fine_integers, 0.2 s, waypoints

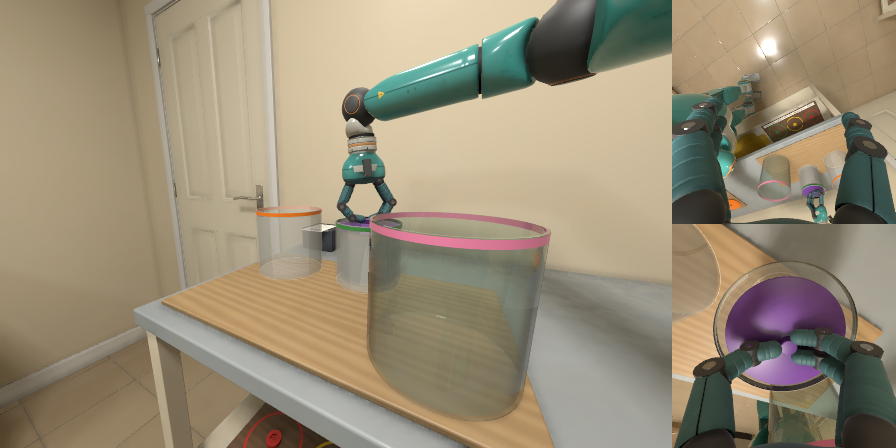R 542 -385 1001, -4 -7 -100, -51 -86 8, 8, tips 0 -11 129, 12 14 132, -12 15 131. L 388 268 1271, 0 0 -100, 100 -8 0, 126, tips 0 75 145, 12 -74 147, -12 -74 147. Base. Head -35 10. Camera 185 -54 1086, 81 -56 -18, -57 -82 0
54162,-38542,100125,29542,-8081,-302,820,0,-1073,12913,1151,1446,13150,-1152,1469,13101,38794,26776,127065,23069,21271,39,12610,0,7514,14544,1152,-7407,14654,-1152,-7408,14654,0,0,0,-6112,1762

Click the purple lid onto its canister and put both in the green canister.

54222,-38587,99908,29534,-8080,-294,0,0,500,11725,1151,-147,12144,-1152,9,12143,38760,26811,127083,23065,21266,41,12610,0,7514,14544,1151,-7407,14654,-1152,-7407,14654,-16,-8,-2,-6106,1762
